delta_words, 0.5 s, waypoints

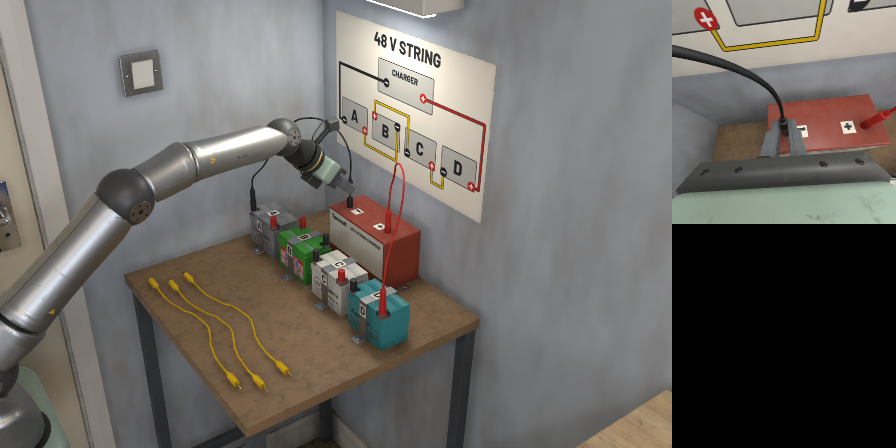R 19 742 1492, 59 70 40, 55 1 -83, 11. Camera 1722, 0 49 87, 100 1 0

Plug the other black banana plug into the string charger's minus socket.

R right 1 down 14 close 11
